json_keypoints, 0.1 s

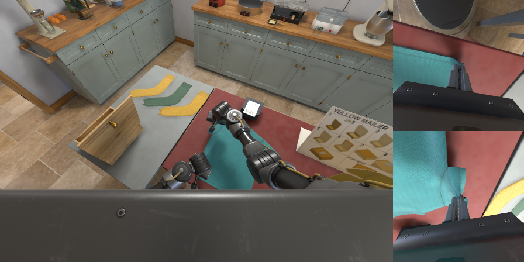R 608 -110 71, 29 5 -96, 22 97 12, 4. L 310 -6 37, 6 4 -100, 46 88 7, 4. Base. Head 0 60. Camera 117 0 824, 50 0 -87, 0 -100 0
{"right": {"points": [573.3, -115.7, 185.3, 605.3, -121.2, 69.2, 610.7, -97.9, 72.1]}, "left": {"points": [302.6, -11.4, 156.5, 315.7, 4.2, 37.6, 304.8, -16.6, 36.0]}, "base": [0.0, 0.0, 0.000], "head": [0.000, 1.048]}

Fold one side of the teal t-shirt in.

{"right": {"points": [562.0, -137.0, 202.3, 594.6, -138.6, 86.1, 601.4, -113.5, 90.7]}, "left": {"points": [295.3, -20.8, 164.0, 310.6, -4.6, 45.6, 301.4, -22.3, 43.7]}, "head": [0.002, 1.048]}
